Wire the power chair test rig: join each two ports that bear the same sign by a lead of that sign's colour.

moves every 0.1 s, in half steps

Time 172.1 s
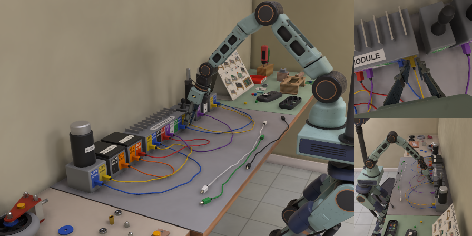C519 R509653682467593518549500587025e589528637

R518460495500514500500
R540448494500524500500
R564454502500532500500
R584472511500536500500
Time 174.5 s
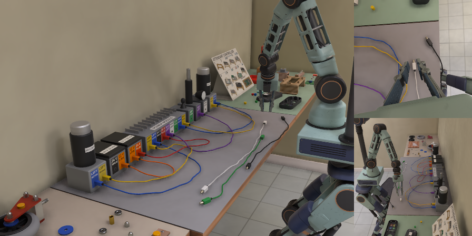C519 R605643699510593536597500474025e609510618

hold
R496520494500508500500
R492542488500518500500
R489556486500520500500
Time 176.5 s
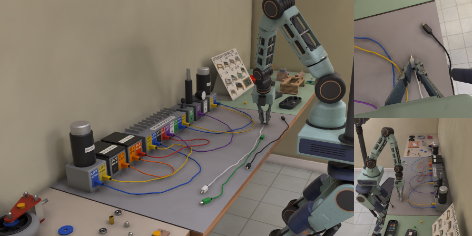C519 R603659696515593534591500459012e594519624

R496450502500480500500
R488444508500472500500
R475454519500466498500
R463468525500466498500
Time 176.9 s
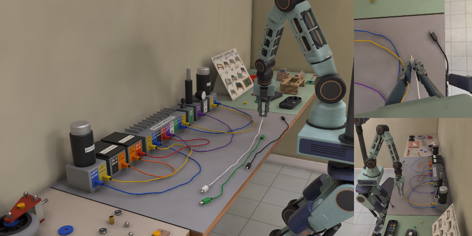C519 R600648698508593536598500479012e605513620

R457480528500466500500
R451490532500464502500
R449494532500464502500
R447496534502464500500
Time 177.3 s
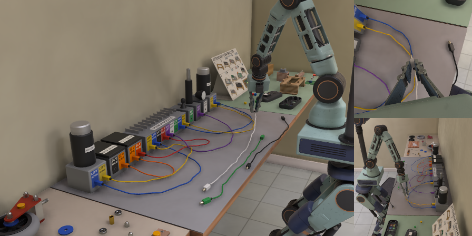C519 R590645704498593537600500505012e610512626

R447496534502464500500
R447498534500464502500
R449498534500464502500
R447496534500464502500
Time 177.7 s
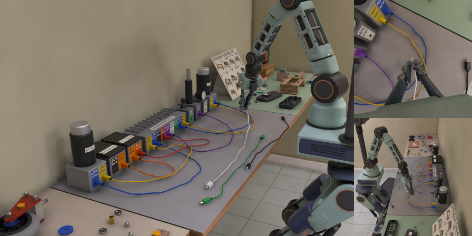C519 R578645712488593535595500532012e613514635

R445496534500464500500
R447496534500464500500
R449498534500464502500
R449498534502464502500
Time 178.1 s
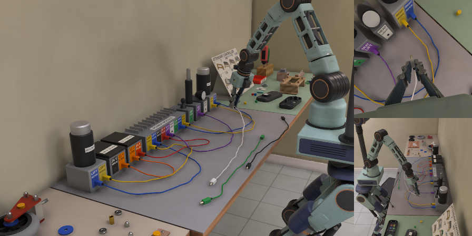C519 R566644719479593530583500556012e615518645

R447498534502464500500
R445500534500464500500
R445508536500464502500e514540561
R445520536500466502500e508546564
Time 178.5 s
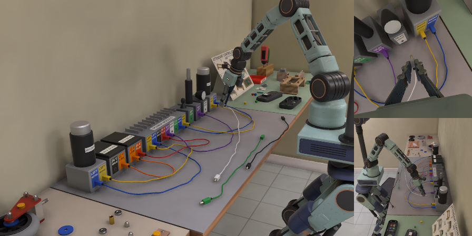C519 R555645727472593524564500577012e617525656

R449528534500470502500
R459534526502476502500
R473534517502486500500
R486520507
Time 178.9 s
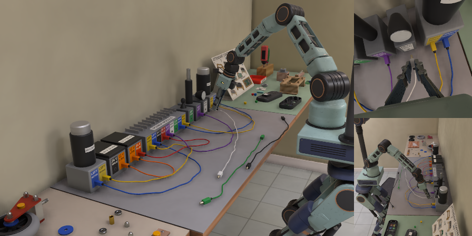C519 R546651732468593518550500587012e616534667

hold
R502500500500500502500
R500500500
hold
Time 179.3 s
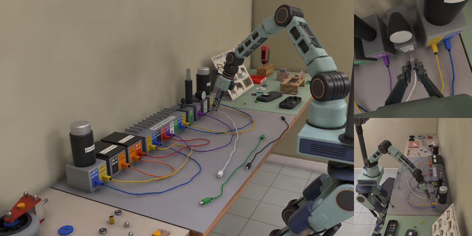C519 R545652733467593518549500587012e616535668

hold
hold
R490500504500500498500
R478502509498500496500
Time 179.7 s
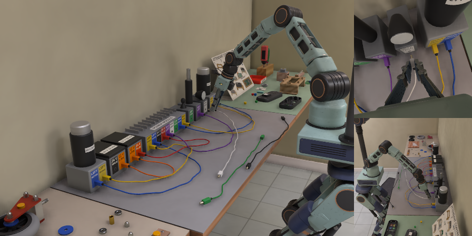C519 R544652733468593518549500587012e615535668

R476502509
R482500509
R490498506
R492500506
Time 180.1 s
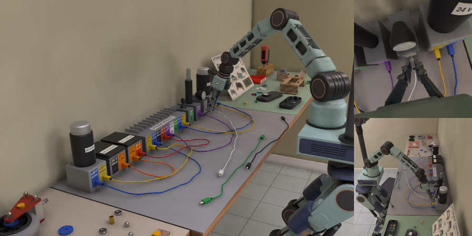C519 R541652735469594517549500587012e612538669

R490498504502500502500
R490496506
R490500506
hold
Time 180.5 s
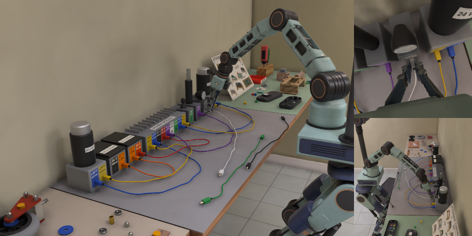C519 R539652735469593518549500587012e611539669

R496500502502500502500
hold
R496500502
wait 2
R492500504
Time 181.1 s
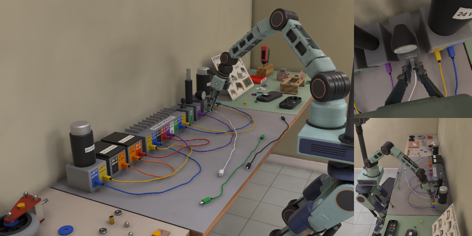C519 R539652735468593518549500587012e611538669

R486500509
R484500509
R484500509502500504500
hold
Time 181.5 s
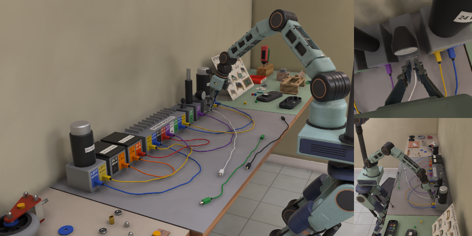C519 R539652736469593518549500587012e610540669

R484500509
hold
hold
R494500504502502502500
R500500500500502500500
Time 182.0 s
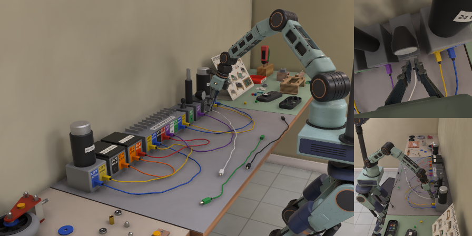C519 R539652736468593518549500587012e611539669

R502500498
R502500498500500500500
hold
hold
R500500500500500500513
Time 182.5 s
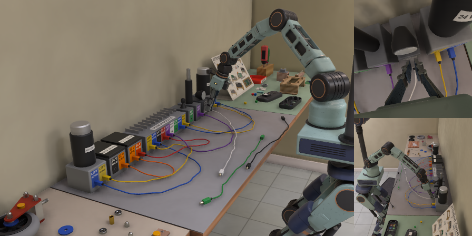C519 R539652736468593518549500587012e611539669

hold
hold
R502494500500498500500
R508472492500492500500
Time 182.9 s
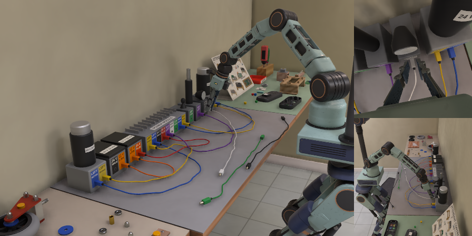C519 R539652736468593518549500587025e611539669

R513452477500484502500
R512448447500476502500
R507462420500472500500
R500478402500472500500
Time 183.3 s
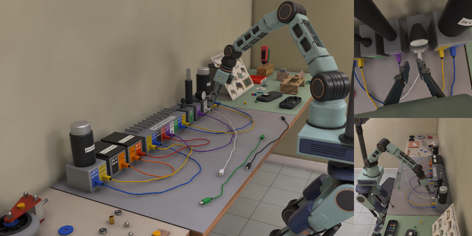C519 R541642725465593513534500594025e619530664

R498494396500474500500
R496502394500474500500
R496502394498474498500
R496502392498474498500
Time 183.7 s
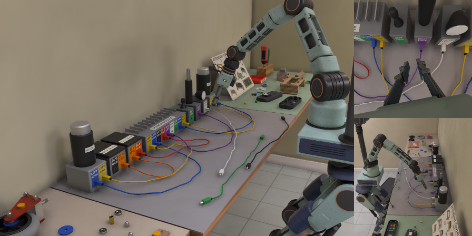C519 R541642702463593506515499599025e622523656

R496502396498476500500
R496502396498476500500
R494502394498476500500
R494502394498476500500
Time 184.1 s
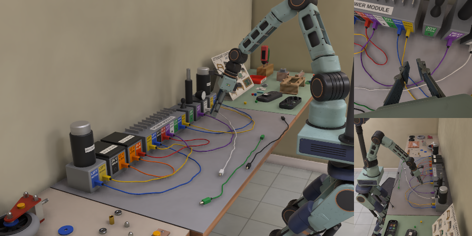C519 R540642679462593499497500600025e624518650

R494502394500474500500
R496502394500474498500
R496502394498474498500
R494502394498474500500
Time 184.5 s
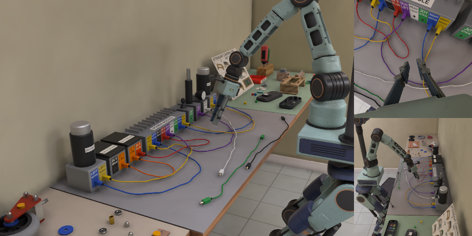C519 R539642655464593492478499597025e624515643

R494502396498476500500
R496502394498476500500
R496500392498476500500
R494500392498474500500
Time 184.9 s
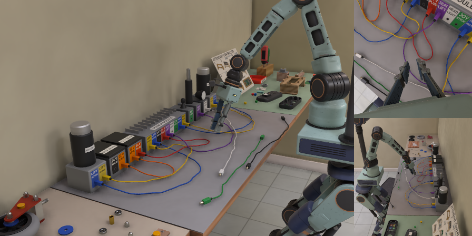C519 R538642632466593485460500592025e621513638

R494502394500474500500
R494502396500476500500
R494502394498476500500
R494502392498474500500
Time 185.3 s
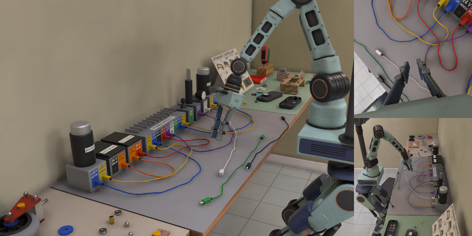C519 R537643610469593480444499583025e616512632

R496502392498474500500
R496502392498476500500
R494502396498476500500
R494500398500476500500
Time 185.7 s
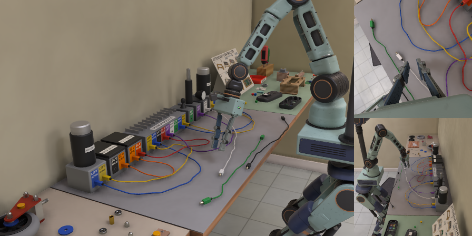C519 R536643586474593474429500571025e609512626

R494500404500478500500
R497500420498480500500
R496502442498486500500
R499500468
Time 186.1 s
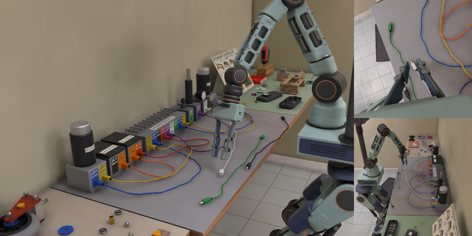C519 R535643569478593470420500560025e602514621

hold
hold
R500500502500498500500
hold
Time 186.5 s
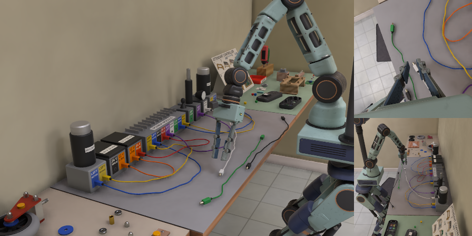C519 R535643568478593470419500559025e602514620

hold
R502510504500492500500
R504522510500484500500
R507532516498476500500
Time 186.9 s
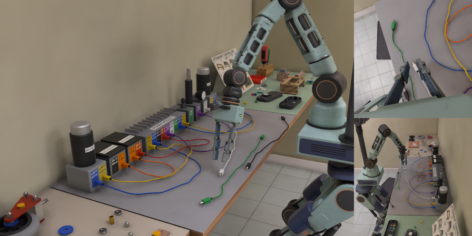C519 R536646568480593469416500554025e599516623

R509538518500472500500
R509544518500474500500
R507544514500478500500
R502540510500486500500
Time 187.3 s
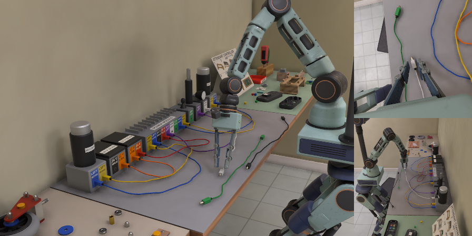C519 R537655572487593465407500537025e592523632

R500530504
R502516500
hold
hold
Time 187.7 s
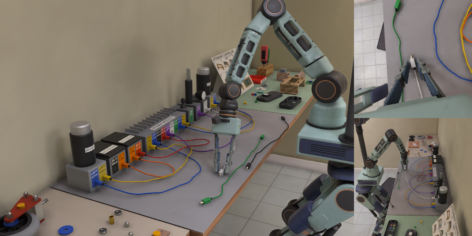C519 R538659572487593465406500535025e589526633

R500498500500498500500
hold
R498500500500500500500
R500500500500500500475
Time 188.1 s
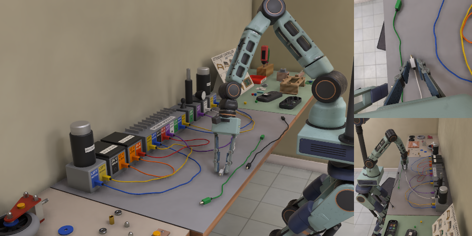C519 R537659572487593465406500534025e589526633

R500500500
hold
hold
hold
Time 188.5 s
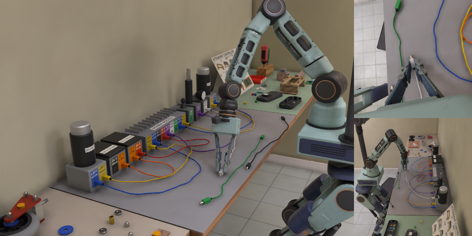C519 R537659572488593465406500534013e589526633

hold
hold
hold
R500474502500512500500
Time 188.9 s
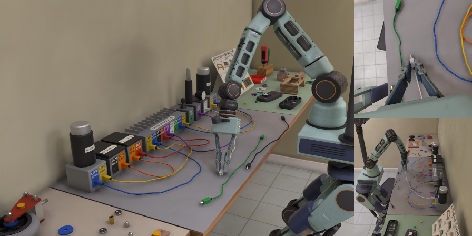C519 R537659572488593465406500534012e589526633

R498448506500522500500
R493442522500530500500
R487454539500536500500
R480470553500538500500
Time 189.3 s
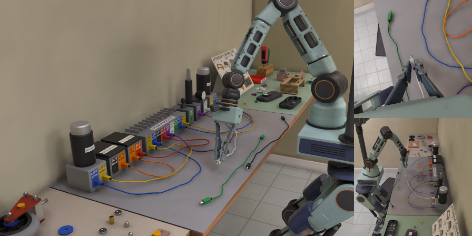C519 R536648577480593468416500553012e600517629

R476482561500538500500
R473492567500538500500
R473496571500538500500
R473498571500538500500
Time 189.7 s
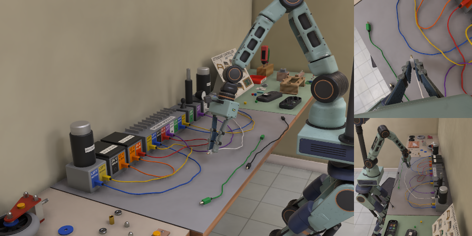C519 R530645591472593475434501575012e605515628

R473498571500538500500
R473498571502540500500
R473498569502538500500
R473496569502538500500
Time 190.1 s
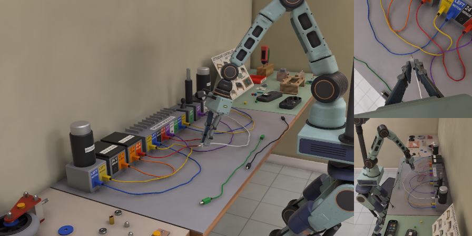C519 R524645607466593484459501591012e605514627

R473496571500538500500
R473498569500538500500
R471498571502538500500
R471498571502540500500
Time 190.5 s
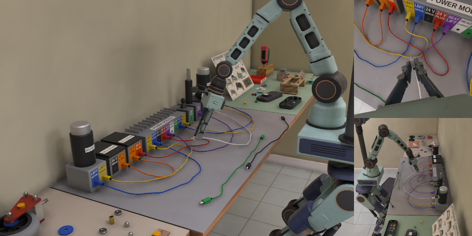C519 R518644622463593494487501599012e603514624

R473496569502538502500
R473496569502538502500
R473498569500538500500
R471502569500538500500
